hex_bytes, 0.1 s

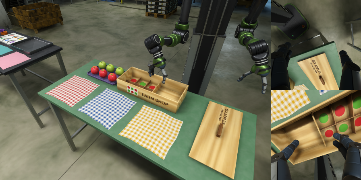R 146 608 861, 0 100 0, -63 0 77, 93, tips 0 -55 145, 12 54 146, -12 54 146. L 730 613 786, 0 100 0, 50 0 -86, 126, tips 0 75 145, 12 -74 147, -12 -74 147. Base. Camera 772, 0 64 77, 100 0 0

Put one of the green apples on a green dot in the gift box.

8008008008008008004408008008008008008008008008008008008008008008000008008008008008008008008008007C669C79C
